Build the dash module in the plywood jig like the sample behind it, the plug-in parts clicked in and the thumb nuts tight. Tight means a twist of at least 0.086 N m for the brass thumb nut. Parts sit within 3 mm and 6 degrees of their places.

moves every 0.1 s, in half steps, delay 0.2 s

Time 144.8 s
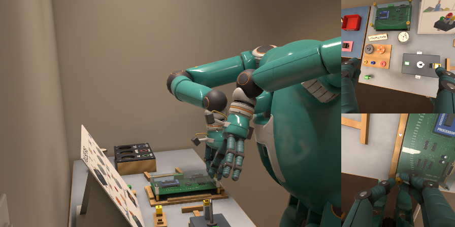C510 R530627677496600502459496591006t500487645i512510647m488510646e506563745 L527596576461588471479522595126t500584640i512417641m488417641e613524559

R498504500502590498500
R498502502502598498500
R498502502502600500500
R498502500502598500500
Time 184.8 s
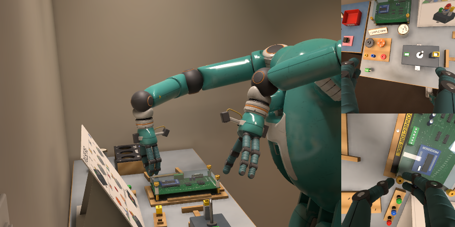C510 R476627701504600498548497413017t500483645i512517647m488517647e516564764 L537596579461588471479522595126t500584640i512417641m488417641e623524562

R500492500t500498501
R500474500
R500462500
R500458500t500499500
R500470500
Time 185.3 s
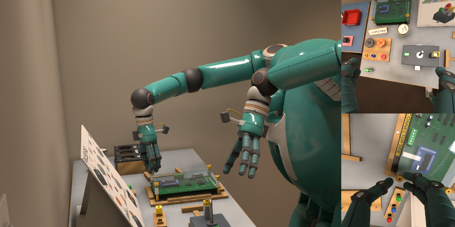C510 R476622701503600498548497413019t500481646i512518646m488518647e516562764 L537596579461588471479522595126t500584640i512417641m488417641e623524562

R500484500
hold
R500500500
hold
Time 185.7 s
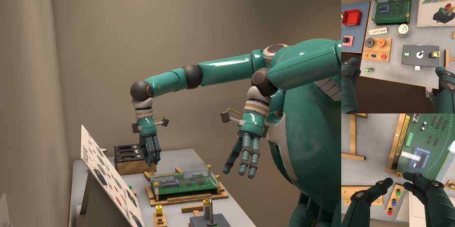C510 R476618701504600498548497413020t500481645i512518646m488518647e516559765 L537596579461588471479522595126t500584640i512417641m488417641e623524562

Li500501500
Lt500498502i500503502m500503502
Lt500495504i500506504m500506504
Lt500492505i500507505m500508505
Lt500493504i500507504m500507504
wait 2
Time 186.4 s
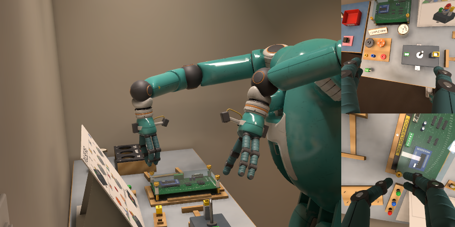C510 R476618701504600498548497413020t500481645i512518646m488518647e516559765 L537596579461588471479522595126t500578644i512422645m488423645e623524562

hold
hold
Rt500497501i500503501m500503501
Rt500484505i500516504m500516504
Rt500465505i500533504m500534504
